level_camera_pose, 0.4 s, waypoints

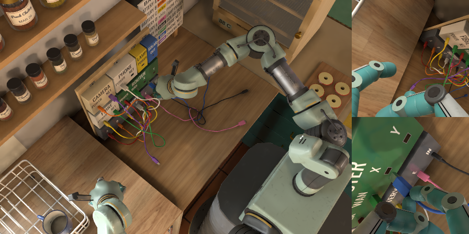R -48 1159 709, -44 79 43, 63 61 -47, 14, tips 0 27 100, 8 3 145, -8 3 146. L -197 1035 290, -28 77 58, -33 -64 69, 41, tips 0 -29 102, 24 -14 147, -25 -14 146. Base. Camera 1333, 2 89 45, 100 -2 0
R488790427456579543563561453014t500500500i500500500m500500500 L451759322472577558467436569041t500500500i500500500m500500500 B500500500

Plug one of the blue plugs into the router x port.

R487790428453578541561562451000t500501501i491499495m510499496 Lm499500500
